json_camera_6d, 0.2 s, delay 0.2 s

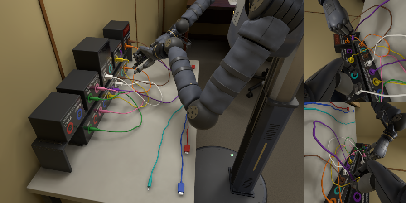R -6 -231 1136, -76 44 48, -19 55 -81, 0, tips 15 37 124, 17 53 126, 7 45 63, -10 42 56, -22 41 51. L -74 -146 982, -74 61 28, 20 60 -77, 15, tips 15 -26 124, 15 -68 125, 6 -43 74, -10 -41 66, -22 -39 60. Base. Camera 673, 0 -79 -61
{"right": {"position": [-0.006, -0.231, 1.136], "rotation": [0.625, 0.704, 0.336, -0.187, 0.554, -0.811], "gripper": 0.000, "thumb": [0.015, 0.037, 0.124], "index": [0.017, 0.053, 0.126], "middle": [0.007, 0.045, 0.063], "ring": [-0.010, 0.042, 0.056], "little": [-0.022, 0.041, 0.051]}, "left": {"position": [-0.074, -0.146, 0.982], "rotation": [0.640, 0.516, 0.569, 0.198, 0.605, -0.771], "gripper": 0.015, "thumb": [0.015, -0.026, 0.124], "index": [0.015, -0.068, 0.125], "middle": [0.006, -0.043, 0.074], "ring": [-0.010, -0.041, 0.066], "little": [-0.022, -0.039, 0.060]}, "base": [0.000, 0.000, 0.000]}

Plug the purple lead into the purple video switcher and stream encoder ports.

{"right": {"position": [-0.067, -0.250, 1.140], "rotation": [0.623, 0.701, 0.346, -0.161, 0.548, -0.821], "gripper": 0.000, "thumb": [0.016, 0.048, 0.121], "index": [0.019, 0.041, 0.121], "middle": [0.007, 0.045, 0.063], "ring": [-0.010, 0.042, 0.056], "little": [-0.021, 0.041, 0.052]}, "left": {"position": [-0.074, -0.146, 0.982], "rotation": [0.640, 0.516, 0.569, 0.198, 0.605, -0.771], "gripper": 0.015, "thumb": [0.015, -0.025, 0.124], "index": [0.015, -0.067, 0.125], "middle": [0.006, -0.044, 0.074], "ring": [-0.010, -0.041, 0.065], "little": [-0.021, -0.039, 0.060]}, "base": [0.000, 0.000, 0.000]}
